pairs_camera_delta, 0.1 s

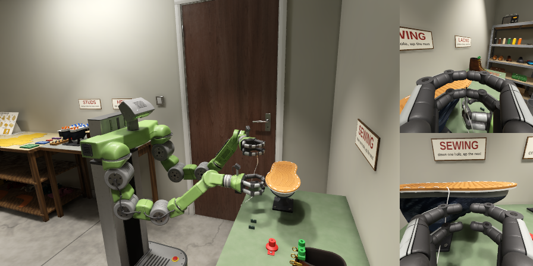R 284 231 1067, 93 5 -38, -38 24 -90, 12, tips 18 -14 131, 18 14 131, -18 14 131, -18 -14 130. L 264 81 1117, 19 23 -96, -98 10 -17, 0, tips 18 6 130, 18 -6 130, -18 -6 131, -18 6 131. Base. Camera 1444, -5 -97 -24

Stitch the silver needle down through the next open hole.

R: position x=+22 y=-2 z=+7 rotation rx=+0.0 ry=-0.1 rz=-0.1 grip=-1 thumb thumb_x=+0 thumb_y=+0 thumb_z=+0 index index_x=+0 index_y=+0 index_z=+0 middle middle_x=+0 middle_y=+0 middle_z=+0 ring ring_x=+0 ring_y=+0 ring_z=+0 | L: position x=+17 y=+7 z=-29 rotation rx=+0.0 ry=+0.0 rz=+0.0 thumb thumb_x=+0 thumb_y=-4 thumb_z=-2 index index_x=+0 index_y=+6 index_z=-3 middle middle_x=+0 middle_y=+6 middle_z=-3 ring ring_x=+0 ring_y=-5 ring_z=-3 | base forward=+0 left=+0 turn_left=+0.0
